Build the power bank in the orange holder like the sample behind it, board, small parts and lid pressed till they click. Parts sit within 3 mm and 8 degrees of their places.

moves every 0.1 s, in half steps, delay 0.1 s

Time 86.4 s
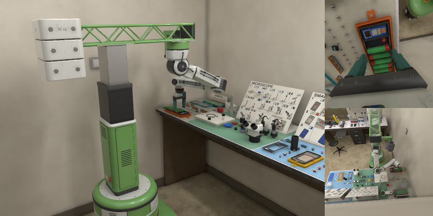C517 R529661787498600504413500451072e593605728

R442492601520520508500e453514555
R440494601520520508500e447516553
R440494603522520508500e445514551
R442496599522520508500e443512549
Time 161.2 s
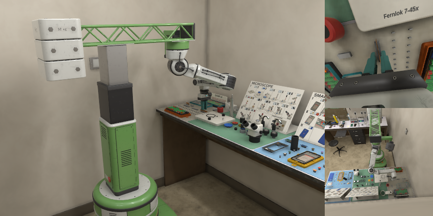C517 R580668789500600500415500447016e606597708

hold
hold
R500500498500500500484
hold
hold
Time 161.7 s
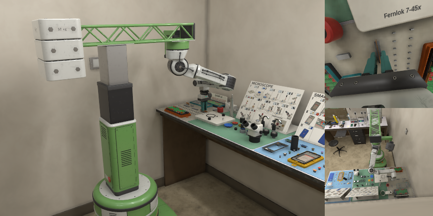C517 R580669789500600500415500447016e606597708

hold
hold
hold
hold
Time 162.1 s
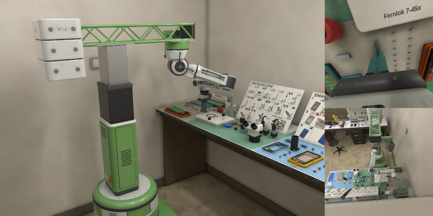C517 R580669789500600500415500447001e606597708

hold
R500486500
R496474500
R476470496
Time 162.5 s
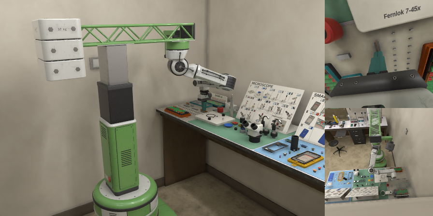C517 R580667789500600500415500447000e607596708

R448472491
R416474484
R392478480e489506528
R380482476e483510538
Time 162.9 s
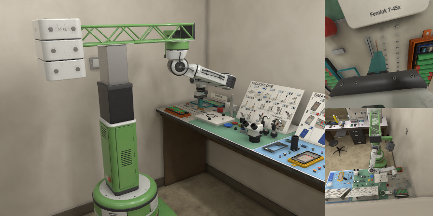C517 R567661786500600500415500448000e605597711

R378484475e477516544
R376486477e469520551
R380488478
R392492478500498500500
